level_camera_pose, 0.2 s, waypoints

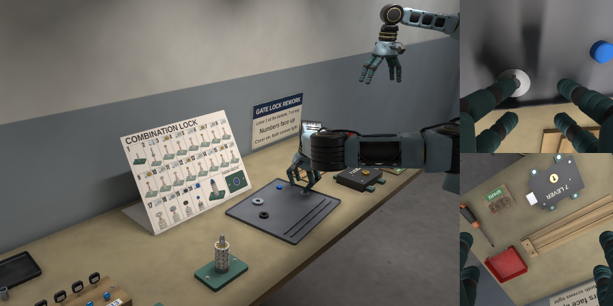R 552 281 1378, 0 100 0, -95 0 -30, 112, tips 19 -66 131, 19 66 131, -19 66 131, -19 -66 131. L 271 627 1211, 1 98 20, -76 -13 64, 36, tips 19 26 131, 19 -26 132, -19 -26 131, -19 26 131. Base. Camera 660, 1 39 92, 100 -2 0
R638570594500600500405500470112t500500500i500500500m500500500r500500500 L568657553501598520424487564036t500500500i500500500m500500500r500500500 B500500500

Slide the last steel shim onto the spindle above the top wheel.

L570654549500600503425498566036i500500499r500501500
